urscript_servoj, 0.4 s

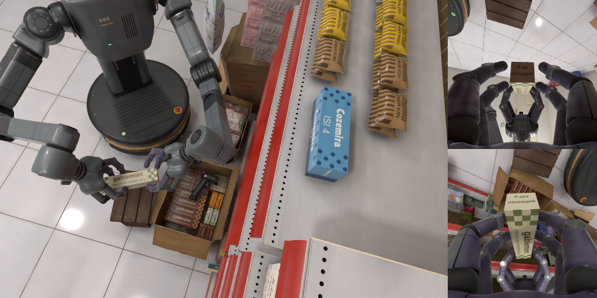R joints 52 57 -35 110 90 -98 -119, 637 -246 752, 9 36 -93, -96 29 2, 39, tips 22 -29 175, 22 29 175, -22 29 175, -22 -29 175. L joints 59 2 -27 59 -112 102 20, 673 -128 759, -19 -63 -75, 96 -29 1, 57, tips 22 39 175, 22 -38 175, -22 -38 175, -22 38 175. Torso joints 328. Camera 1028 -144 1715, -31 27 -91, 50 86 8
servoj([0.9104, 0.9916, -0.6131, 1.9122, 1.5699, -1.7069, -2.0745]) # right
rq_move(189) # right
set_thumb([0.022, -0.029, 0.175]) # right
set_index([0.022, 0.029, 0.175]) # right
set_middle([-0.022, 0.029, 0.175]) # right
set_ring([-0.022, -0.029, 0.175]) # right
servoj([1.0313, 0.0323, -0.4792, 1.0334, -1.9502, 1.7798, 0.3537]) # left
rq_move(158) # left
set_thumb([0.022, 0.039, 0.175]) # left
set_index([0.022, -0.038, 0.175]) # left
set_middle([-0.022, -0.038, 0.175]) # left
set_ring([-0.022, 0.038, 0.175]) # left
set_torso([0.328])

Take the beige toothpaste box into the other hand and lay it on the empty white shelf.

servoj([0.9098, 0.9925, -0.6112, 1.9127, 1.5721, -1.7057, -2.0748]) # right
rq_move(214) # right
set_thumb([0.022, -0.017, 0.172]) # right
set_index([0.022, 0.015, 0.171]) # right
set_middle([-0.022, 0.013, 0.170]) # right
set_ring([-0.022, -0.014, 0.171]) # right
servoj([1.0280, 0.0211, -0.4879, 1.0368, -1.9525, 1.7673, 0.3630]) # left
rq_move(155) # left
set_thumb([0.022, 0.039, 0.176]) # left
set_index([0.022, -0.039, 0.175]) # left
set_middle([-0.022, -0.039, 0.175]) # left
set_ring([-0.022, 0.039, 0.175]) # left
